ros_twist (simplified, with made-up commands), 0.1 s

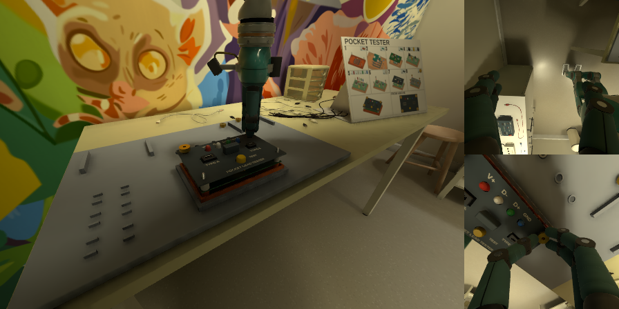R 440 -253 75, 3 -2 -100, 80 -60 4, 10, tips 0 -13 145, 12 13 146, -12 13 146. L 338 506 386, 0 0 -100, 0 -100 0, 126, tips 0 75 145, 12 -74 147, -12 -74 147. Base. Head -31 31. Camera 175 -47 208, 73 -44 -51, -52 -86 0

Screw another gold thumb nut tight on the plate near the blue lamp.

right_twist: {linear: {x: 0.009, y: -0.001, z: -0.009}, angular: {x: 0.01, y: 0.02, z: -2.23}}
right_gripper: {position: 0.000}
right_thumb: {thumb_x: 0.000, thumb_y: 0.000, thumb_z: 0.000}
right_index: {index_x: 0.000, index_y: 0.000, index_z: 0.000}
right_middle: {middle_x: 0.000, middle_y: 0.000, middle_z: 0.000}
left_twist: {linear: {x: 0.000, y: 0.000, z: 0.000}, angular: {x: 0.00, y: 0.00, z: 0.00}}
left_gripper: {position: 0.126}
left_thumb: {thumb_x: 0.000, thumb_y: 0.000, thumb_z: 0.000}
left_index: {index_x: 0.000, index_y: 0.000, index_z: 0.000}
left_middle: {middle_x: 0.000, middle_y: 0.000, middle_z: 0.000}
cmd_vel: {linear: {x: 0.000, y: 0.000}, angular: {z: 0.00}}
head: {pan: 0.00, tilt: 0.00}
